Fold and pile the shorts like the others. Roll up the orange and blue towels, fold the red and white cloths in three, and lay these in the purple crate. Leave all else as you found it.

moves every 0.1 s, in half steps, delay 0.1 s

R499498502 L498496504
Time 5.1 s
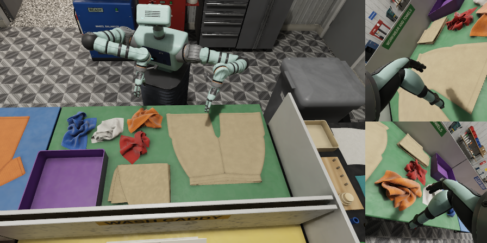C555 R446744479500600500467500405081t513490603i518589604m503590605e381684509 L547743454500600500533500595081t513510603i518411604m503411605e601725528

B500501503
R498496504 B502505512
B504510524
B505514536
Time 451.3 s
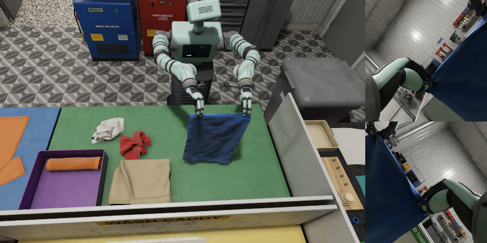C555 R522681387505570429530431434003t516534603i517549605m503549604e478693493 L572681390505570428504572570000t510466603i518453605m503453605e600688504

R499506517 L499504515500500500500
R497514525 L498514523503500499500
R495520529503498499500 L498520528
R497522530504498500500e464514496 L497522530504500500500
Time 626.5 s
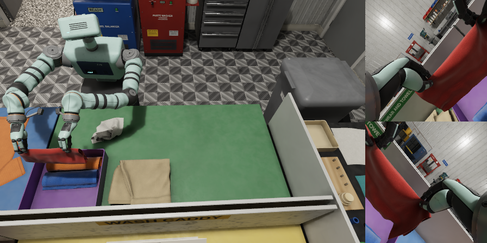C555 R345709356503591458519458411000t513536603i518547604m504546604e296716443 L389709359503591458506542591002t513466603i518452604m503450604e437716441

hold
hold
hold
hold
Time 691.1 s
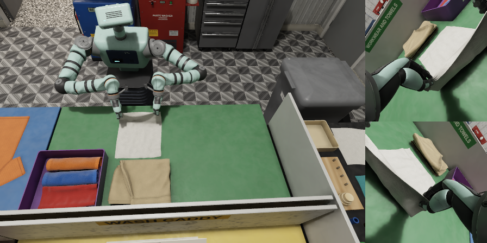C555 R418764444500600507520507402000t514535603i518546605m503547604e339732470 L471762449499600506500494600000t514465603i518453606m504456605e534733509

R500510467517500501500 L500508462515500501500
R500512467518500500500 L501510461515500501500
R499514469516500499500 L500514462517500501500
R499514469515500501500 L500518462517500501500
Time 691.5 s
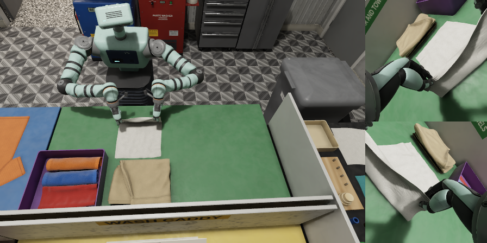C555 R418768437499598521520520404000t514535603i518546605m503547604e342733470 L471764441499598518500482598000t514465603i518454606m504456605e529734503

R500514471517500501500 L500520462517500501500
R499516473517500501500 L501520465518500500500e465518466
R499520475517500501500 L502522468518500500500
R500520476518500500500 L500522467517500501500
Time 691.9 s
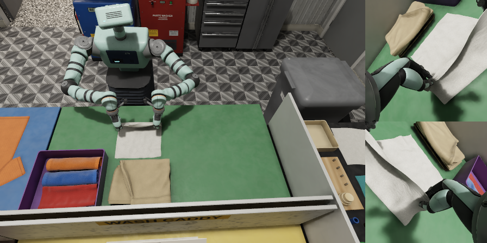C555 R418772430497594534520534408000t514535603i518546605m503547604e347734470 L472770433498594533501467594000t514465603i518454606m504456605e523736496

R501518478516500499500 L500524471515500501500
R500520482515500501500 L500526476515500501500
R499520484514500502500 L499524478515500501500
R499520484513500501500 L499524479513500500500
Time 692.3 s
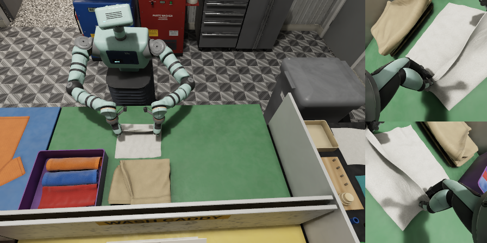C555 R419777425497589546520546413000t514535603i518546605m503547604e354735470 L472776427496589545501455589000t514465603i518454606m504456605e516738490

R499518488511500501500 L499524484513500500500
R500518491511500501500 L500522487513500500500
R499516493511500501500 L500518491511500501500
R497512496509500500500 L499514493507500499500
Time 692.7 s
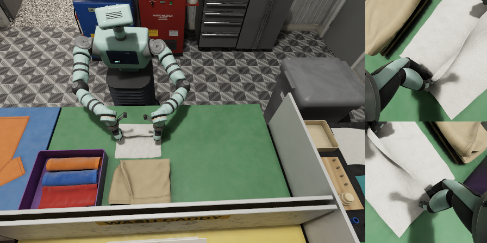C555 R419782422496584555519554418000t514535603i518546605m503547604e362735470 L473781423496583555502445583000t513465603i518454606m504456605e508739485

R497504501 L499508497503500499500
hold
R498496504 L496496503500500500500
hold
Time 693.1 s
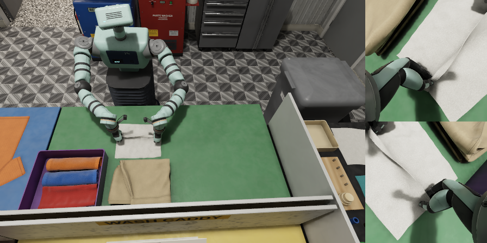C555 R419783422496582557520557420000t514535603i518546605m503547604e365735471 L473783422496582557502443582000t513465603i518454606m504456605e506740484

hold
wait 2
R497496505
hold
hold
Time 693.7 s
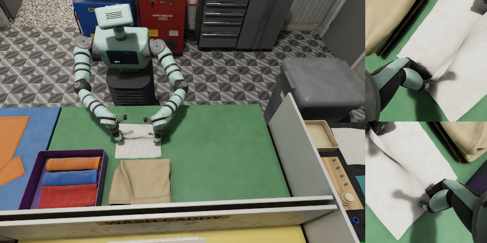C555 R419783422496582557520557420000t514535603i518546605m503547604e365735471 L472783422496582557502443582000t513465603i518454606m504456605e506740484

hold
R497496505491502500500 L499496502491502500500t500493497i499507497m500502499
R498496504483502499500t500506498i499495498 L499496502480502500500t500498499i499504498m500500499
R497494501480500500500t500504499i499496499m500499500 L498494504478502501500t499503500i499500499m500497500
R497494501480500500500t499498501i500500499m500501501 L498494504478504501500t499505501i499498500m500495501
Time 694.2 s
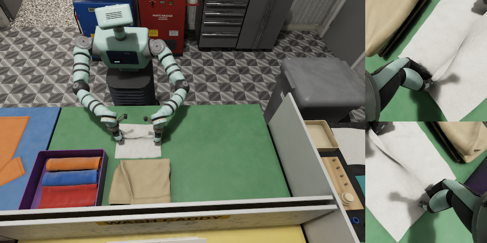C555 R419783422497585552519551416000t514535603i518546605m503547604e361736470 L473784422497586551502449586000t513465603i518453605m503456605e508741486

R497496501480502500500t499494501i500502500m500502501 L497494501478504501500t500505501i500497500
R497496501481502498500t500493501i500504500m500503500 L497496501478502501500t500505501m500497500
R499496502481500498500m500503500 L497496501478502501500t500503500
R499496502480500500500t500496500i500503500m500503500 L499496502478502499500t500503500i500497500m500497500
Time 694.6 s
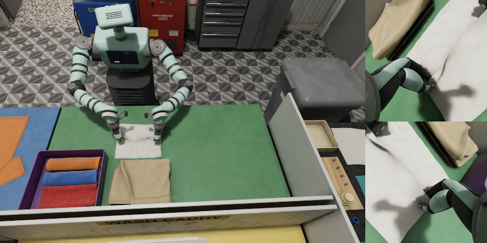C555 R419783421498592538519538409005t513531604i518549605m503549605e356738470 L472783421498593536505464593007t513470604i518451605m503451605e513744490

R498496499476502500500t500496500i500504500m500504500 L498496499476502500500
R497496496472500498500i500503500 L499496497472502498500t500503500i500497500m500497500
R497496496475500497500t500495500i500505500m500505500 L499496497474500499500t500504500i500496500m500497500
R499496497478500499500t500497500i500503500m500503500 L498498495478500499500m500497500
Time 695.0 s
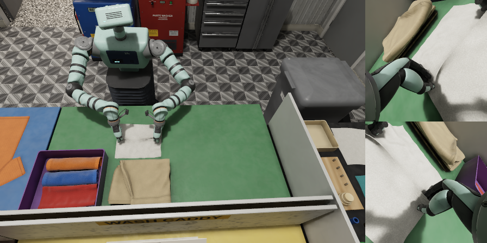C555 R419783420498598521519521404014t513526604i518553605m503553605e351740471 L473783420499598518506482598012t513473604i518448605m503448605e517747495

R499496497483500499500t500494500i500506500m500506500 L498498495483500499500t500504500i500496500m500496500
R500496496487500499500t500497500i500502500m500503500 L498496495485500499500
R498496495487500500500t500494500i500505500m500505500 L500494491483500499500t500504500i500496500m500495500
R498494495485500499500t500497500i500502500m500502500 L500494491483500499500m500497500
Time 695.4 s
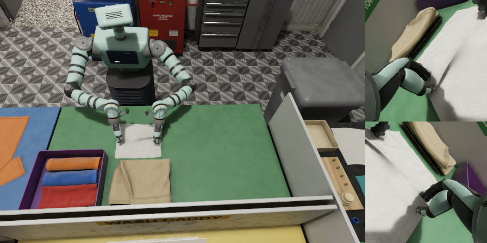C555 R420783418500600508519508402025t513521604i518558605m503558605e348742471 L472783418500600504506496600021t512478604i518444605m503444605e519749498

R499492497483500499500t500495500i500505500m500505500 L498494490485500499500t500505500i500495500m500496500
R499490497486500498500t500498500i500503500m500503500 L498492490487500500500t500503500i500498500
R499486488t500496500i500504500m500504500 L499484488t500504500i500496500m500496500
R500478482 L499476488500500500500i500498500
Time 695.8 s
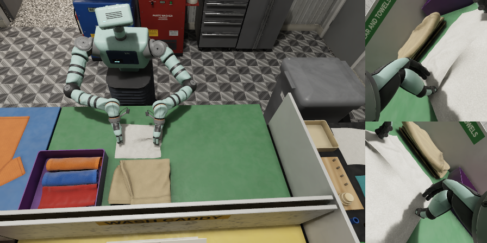C555 R420782416500600496519496402034t512516604i518563605m503563605e346743472 L473783415500600492506508600030t512482604i518439605m503439605e520751500

R499474479t500497500i500503500m500503500 L500474491504500500500t500504500i500496500m500496500
R500474482t500497500 L500472491504500500500m500498500
R500474482i500502500m500502500 L498472490504500500500t500504500i500496500m500496500
R500476482500500500500 L498474490504500500500
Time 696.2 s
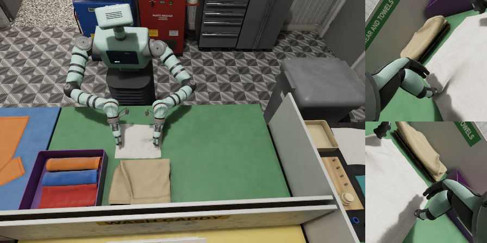C555 R420778411501600496519496402040t512513604i518566605m503566605e348740471 L473778412500600494506506600038t512486604i518435605m503435605e519748497

R498484490 L500484496m500498500
R498492499
hold
hold
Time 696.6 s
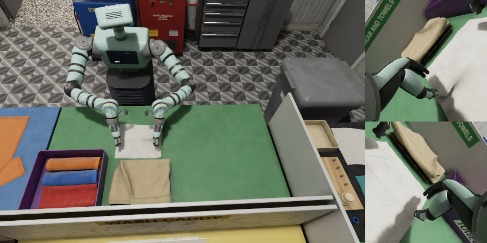C555 R420775409500600496519496402042t512512604i518567605m503567605e350738470 L473775410500600496506504600043t512488604i518433605m503433605e517746495

R500498491 L496496489
R501498478500502500500t501500500i500499500m500499500 L495496478502498501500t501499500
R503500470502504501500 L496498471i500501500m500501500
R505500467503504499500 L496502467503498499500
